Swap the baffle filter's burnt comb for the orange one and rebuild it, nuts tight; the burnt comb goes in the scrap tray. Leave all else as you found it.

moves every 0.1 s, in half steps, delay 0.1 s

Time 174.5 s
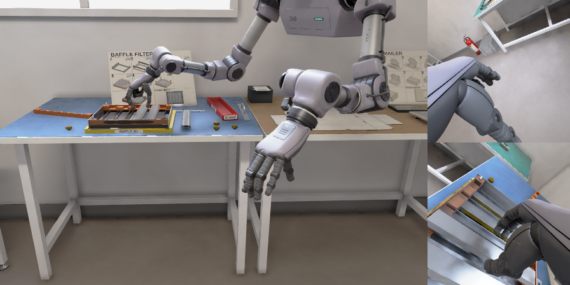C520 R421590615501600500400501495047t515516624i523578626m505578625r489540566l473537559e521555645 L530584420500600500584500554096t515512623i526395624m505394625r484394622l460398603e607551490

hold
R500502500
hold
R501506498t500502500i500499500m500499500
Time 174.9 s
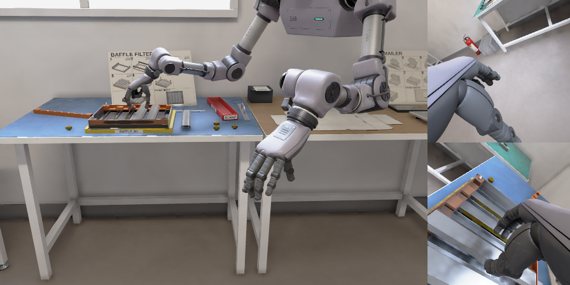C520 R420591615500600500400500495047t515516624i523578626m505578625r489540566l473537559e520555644 L531584420500600500584500554096t515512623i526395624m505394625r484394622l460398603e607551490

R503514500t501507499i500496499m500497499r500500499l500500499
R503522500502500501500t500502500i500499500m500499500r500500501l500501500
R502526501t500499500r500500501
R500524500l500500501
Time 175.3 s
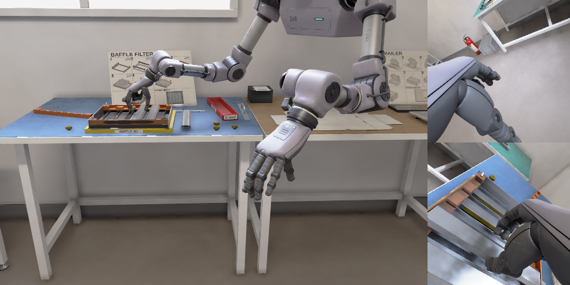C520 R421594615500600500400500495041t515520624i523576625m505576625r489540566l473538559e521556644 L531584420500600500584500554096t515512623i526395624m505394625r484394622l460398603e607551490

R500520500
R500514500r500500499
hold
hold
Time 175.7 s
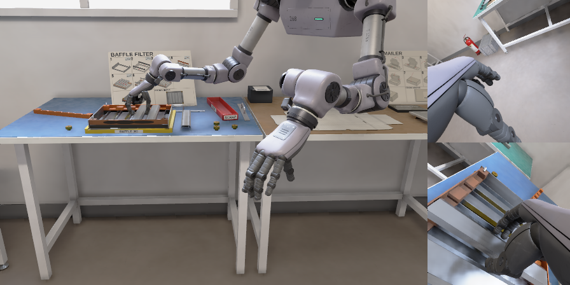C520 R420598615500600500400500495043t515518624i523577625m505577625r489540566l473538560e522556643 L531584420500600500584500554096t515512623i526395624m505394625r484394622l460398603e607551490

hold
Rt500502500i500496500m500497500
Rt500504500i500495500m500495500
Ri499495500m500495500
Rt500499500m500495500
Rt500502500m500499500
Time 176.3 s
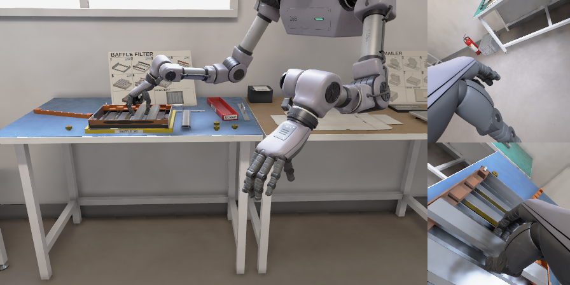C520 R420598615500600500400500495038t515520624i523573626m505572626r489540566l473538560e522556643 L531584420500600500584500554096t515512623i526395624m505394625r484394622l460398603e607551490

Rt501508499i500497499m500498499r500500498l500500498
Rt501513498i500495499m500496498r500500497
Rr500500497l500500497
R500496500t501512498i499493499m500494499r500500497
R500486500r500500497l500500498
